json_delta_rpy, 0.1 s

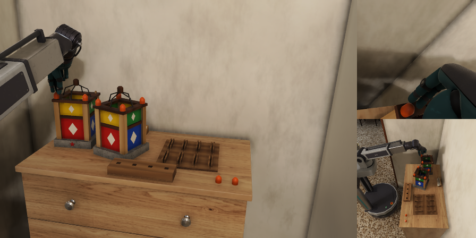R 692 -109 1176, 0 0 -100, 81 59 0, 23, tips 14 29 122, 24 66 123, 6 67 123, -8 31 76, -18 32 69. Base. Camera -540 -489 1492, 94 -6 -33, -5 -100 3

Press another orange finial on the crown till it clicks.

{"arm": {"position": {"x": -3.0, "y": -1.8, "z": -0.5}, "ring": {"ring_x": 0.0, "ring_y": -0.4, "ring_z": 1.2}, "little": {"little_x": 0.9, "little_y": 0.5, "little_z": 0.9}}}
